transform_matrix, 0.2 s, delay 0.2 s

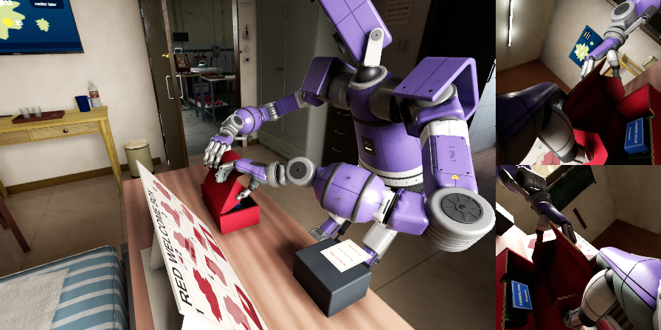R 550 -165 893, 51 39 -77, 38 70 61, 54, tips 16 12 125, 21 81 125, 4 81 125, -13 82 122. L 550 -23 893, 50 -40 -77, -36 71 -61, 54, tips 15 -12 124, 20 -82 126, 4 -81 125, -12 -82 122. Base. Camera 761 561 1254, -37 -82 -43, -91 42 -2
right matrix: -0.773 0.378 0.509 0.550 0.599 0.699 0.391 -0.165 -0.208 0.607 -0.767 0.893; gripper: 0.054; thumb: 0.016 0.012 0.125; index: 0.021 0.081 0.125; middle: 0.004 0.081 0.125; ring: -0.013 0.082 0.122
left matrix: -0.784 -0.363 0.504 0.550 -0.584 0.707 -0.400 -0.023 -0.211 -0.608 -0.766 0.893; gripper: 0.054; thumb: 0.015 -0.012 0.124; index: 0.020 -0.082 0.126; middle: 0.004 -0.081 0.125; ring: -0.012 -0.082 0.122
base: 0.000 0.000 0.000

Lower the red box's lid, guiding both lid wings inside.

right matrix: -0.827 0.318 0.464 0.539 0.521 0.743 0.420 -0.163 -0.211 0.589 -0.780 0.878; gripper: 0.053; thumb: 0.017 0.012 0.124
left matrix: -0.839 -0.301 0.453 0.539 -0.501 0.753 -0.427 -0.025 -0.213 -0.586 -0.782 0.878; gripper: 0.053; thumb: 0.018 -0.013 0.125; index: 0.021 -0.081 0.126
